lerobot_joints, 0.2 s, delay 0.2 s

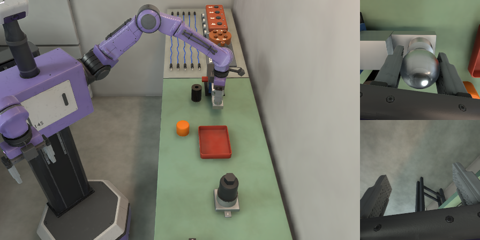R joints 150 48 61 115 -12 -113 94, 385 -176 306, 0 0 -100, 0 100 0, 94. L joints 152 39 -34 79 1 -66 -168, 404 646 109, -3 3 -100, 55 -83 -4, 49. Torso joints 729. Base. Camera 1095 -284 1044, -52 51 -69, 71 71 -1
{"right_j1.pos": 150.3, "right_j2.pos": 48.4, "right_j3.pos": 60.5, "right_j4.pos": 115.4, "right_j5.pos": -11.7, "right_j6.pos": -112.8, "right_j7.pos": 94.5, "right_grip.pos": 100, "left_j1.pos": 151.6, "left_j2.pos": 39.3, "left_j3.pos": -33.7, "left_j4.pos": 78.9, "left_j5.pos": 1.2, "left_j6.pos": -65.7, "left_j7.pos": -167.8, "left_grip.pos": 52, "t1.pos": 728.8, "forward.pos": 0.0, "left.pos": 0.0, "turn_left.pos": 0.0}

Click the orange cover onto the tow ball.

{"right_j1.pos": 150.3, "right_j2.pos": 48.4, "right_j3.pos": 60.5, "right_j4.pos": 115.4, "right_j5.pos": -11.7, "right_j6.pos": -112.8, "right_j7.pos": 94.5, "right_grip.pos": 100, "left_j1.pos": 151.9, "left_j2.pos": 39.2, "left_j3.pos": -33.7, "left_j4.pos": 78.8, "left_j5.pos": 1.2, "left_j6.pos": -66.1, "left_j7.pos": -168.1, "left_grip.pos": 79, "t1.pos": 728.8, "forward.pos": 0.0, "left.pos": 0.0, "turn_left.pos": 0.0}
